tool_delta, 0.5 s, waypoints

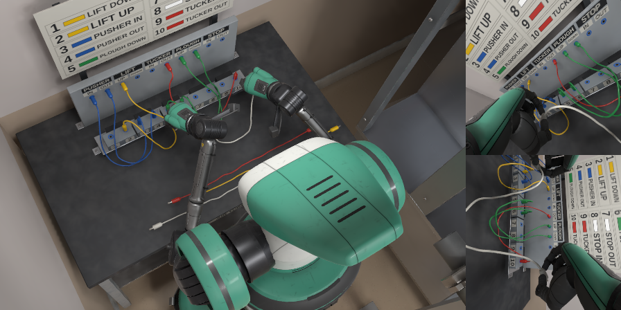R 158 1310 809, 13 76 63, -95 -7 29, 2, tips 17 34 107, 19 57 108, 7 45 62, -11 43 56, -22 42 51. L -65 1323 669, -16 99 5, 63 14 -76, 2, tips 18 -35 106, 19 -58 108, 6 -45 63, -10 -42 56, -22 -41 51. Base. Camera 1492, 6 91 40, 100 -7 0

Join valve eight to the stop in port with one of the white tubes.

R472569499469503472498t504523485i505479483m500500500r500500500l500500500 L592475484500539482499t502477484i504521484m500499500r499499500l500500500 B500500500
